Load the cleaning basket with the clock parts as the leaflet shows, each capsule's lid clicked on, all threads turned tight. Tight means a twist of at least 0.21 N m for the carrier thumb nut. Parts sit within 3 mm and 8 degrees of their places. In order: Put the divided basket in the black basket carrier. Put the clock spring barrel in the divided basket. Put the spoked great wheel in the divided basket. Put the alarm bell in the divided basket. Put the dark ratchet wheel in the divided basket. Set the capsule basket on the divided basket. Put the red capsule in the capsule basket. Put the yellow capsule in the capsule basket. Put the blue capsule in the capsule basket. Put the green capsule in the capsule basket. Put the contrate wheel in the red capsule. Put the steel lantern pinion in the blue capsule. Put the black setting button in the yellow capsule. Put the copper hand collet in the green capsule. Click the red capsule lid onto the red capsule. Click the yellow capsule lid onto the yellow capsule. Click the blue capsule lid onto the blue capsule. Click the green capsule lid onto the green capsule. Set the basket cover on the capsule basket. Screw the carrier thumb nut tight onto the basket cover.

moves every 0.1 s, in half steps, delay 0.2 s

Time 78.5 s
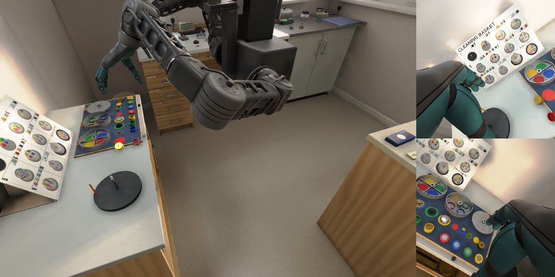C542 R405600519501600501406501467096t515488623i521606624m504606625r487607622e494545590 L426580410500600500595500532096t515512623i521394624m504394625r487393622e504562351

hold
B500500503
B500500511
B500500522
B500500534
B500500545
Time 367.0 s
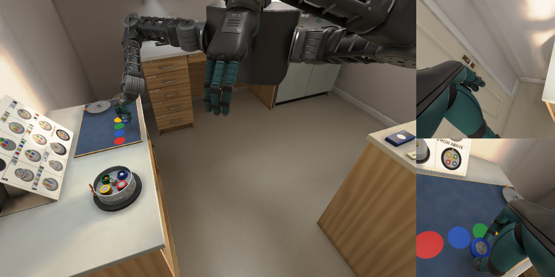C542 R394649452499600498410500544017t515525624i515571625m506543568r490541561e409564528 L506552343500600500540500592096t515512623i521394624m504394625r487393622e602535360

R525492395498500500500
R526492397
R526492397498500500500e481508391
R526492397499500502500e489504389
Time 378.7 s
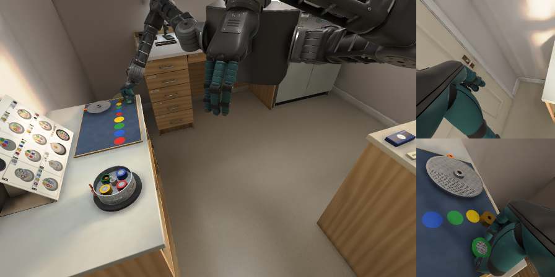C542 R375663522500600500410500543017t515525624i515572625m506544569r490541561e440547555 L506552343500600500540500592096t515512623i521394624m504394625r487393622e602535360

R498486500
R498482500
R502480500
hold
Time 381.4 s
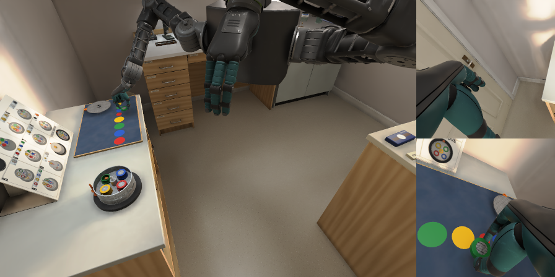C542 R381650483501600499400501510017t515525624i514571625m506544569r490541560e431546549 L506552343500600500540500592096t515512623i521394624m504394625r487393622e602535360

R516492391496464501500
R516492391498464499500
R514492391498462499500
R514492391498462500500
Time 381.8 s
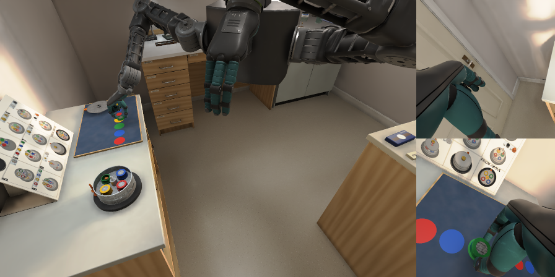C542 R385649459502600498401501483017t515525624i514571625m506544569r490541560e421550541 L506552343500600500540500592096t515512623i521394624m504394625r487393622e602535360

R516492391496464501500
R516492391496464499500
R516492391498464499500
R514492391498464500500t499505499i501494499
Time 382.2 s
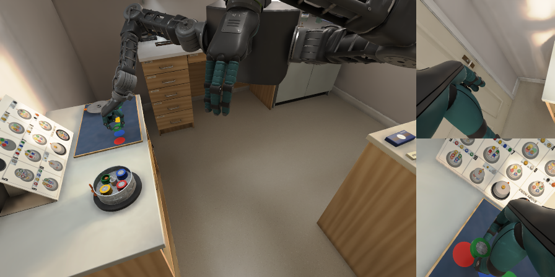C542 R388647436503600497410501457017t515525624i514571625m506544569r490541560e411557530 L506552343500600500540500592096t515512623i521394624m504394625r487393622e602535360

R514492391496464501500
R514492391496466501500
R516492391498468500500
R516492391498468499500
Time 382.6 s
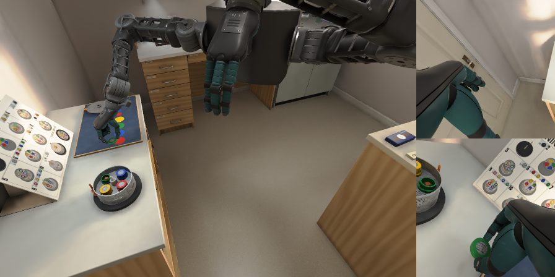C542 R392646413504600496424501435017t514525624i514571625m506544569r490541560e403564516 L506552343500600500540500592096t515512623i521394624m504394625r487393622e602535360

R516492391498468499500
R515492393498470500500e486524413
R514496400496476501500e491518416
R512504415496480501500
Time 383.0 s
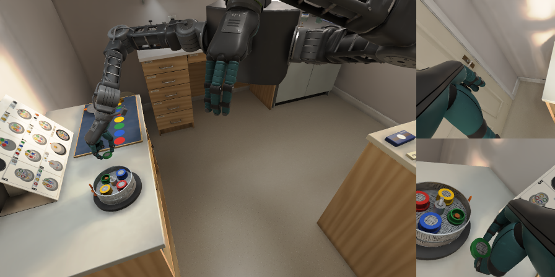C542 R395645390506600496442501419017t514525624i515571625m506544569r490541560e398572500 L506552343500600500540500592096t515512623i521394624m504394625r487393622e602535360

R509520444
R505526470500496500500
R501520489
hold
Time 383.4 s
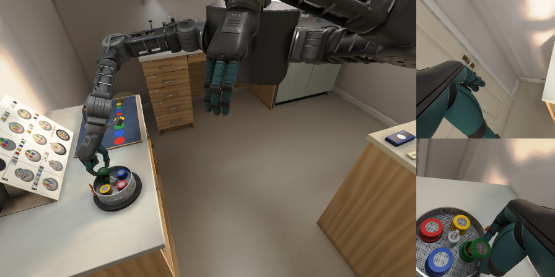C542 R398646372506600496454499411017t514525624i515571625m506544569r490541560e397575484 L506552343500600500540500592096t515512623i521394624m504394625r487393622e602535360

hold
hold
Rt501505499
R500502500
R500506500
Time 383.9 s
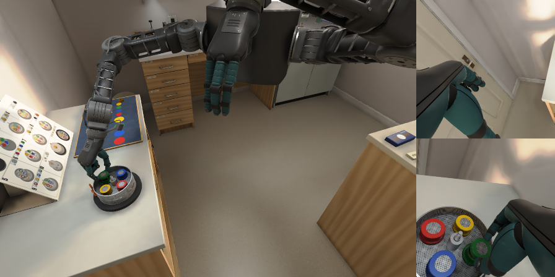C542 R398648370506600496455499411017t514525624i515571625m506544569r490541560e397577482 L506552343500600500540500592096t515512623i521394624m504394625r487393622e602535360

R502510500
R502512500
R502510500
R502506500501500504500
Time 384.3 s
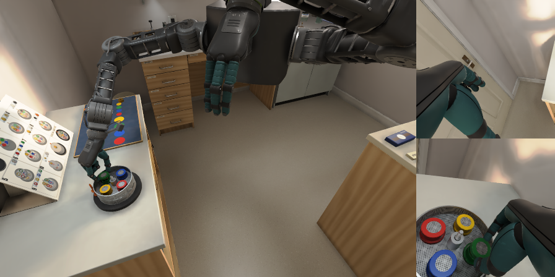C542 R399649370506600496455499411017t515525624i515571625m506544569r490541560e397577482 L506552343500600500540500592096t515512623i521394624m504394625r487393622e602535360

R504504499504500507500
R506504499504500509500
R503504497504500509500
R502502500504500507500
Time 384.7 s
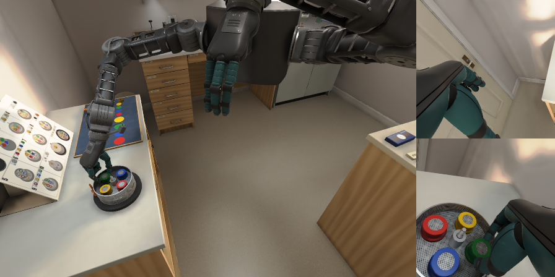C542 R399651370504600497455499411017t515525624i515571625m506544569r490541560e398578481 L506552343500600500540500592096t515512623i521394624m504394625r487393622e602535360

hold
hold
R500504500t501507499i501493499
R500508500t502512498i502488498m500500499r500500499
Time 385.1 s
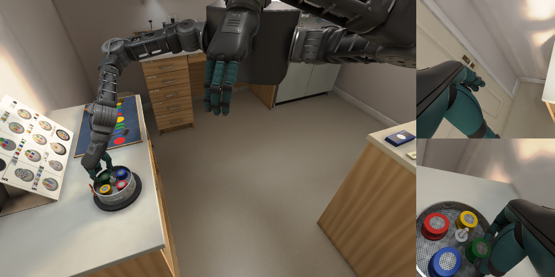C542 R399651370499600499455499411017t515525624i515571625m506544569r490541560e398578480 L506552343500600500540500592096t515512623i521394624m504394625r487393622e602535360

R500510500t502518496i503483496m500500497r500501498
R500514502t502522494i503479494r500501497
R502518501t502525492i503477493m500500497
R502520501t503529490i504474491m500501498r500501498
